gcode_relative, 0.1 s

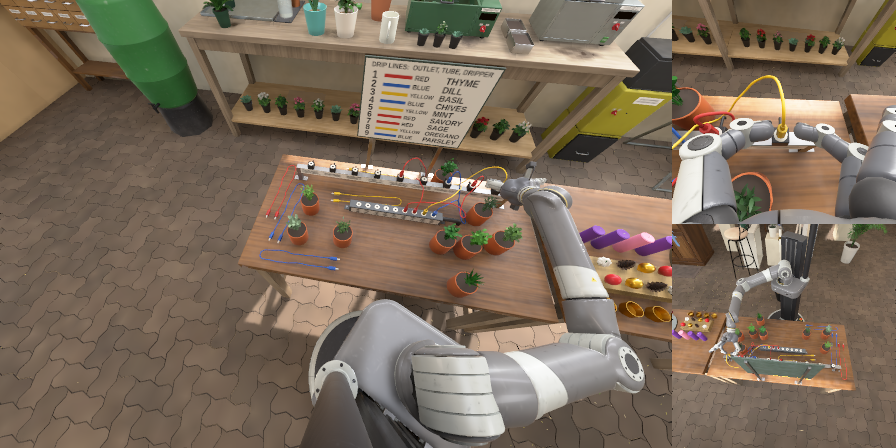R 860 -24 147, 75 26 -60, 37 -93 6, 24, tips 0 -25 158, 30 124 157, 0 22 160, -30 125 157. Base. Head 35 61. Camera -6 194 857, 40 28 -87, 57 -82 0

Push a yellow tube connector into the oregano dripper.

G91 G1 X1.8 Y0.2 Z-1.5 A0.0 B0.0 C0.0 S23.7
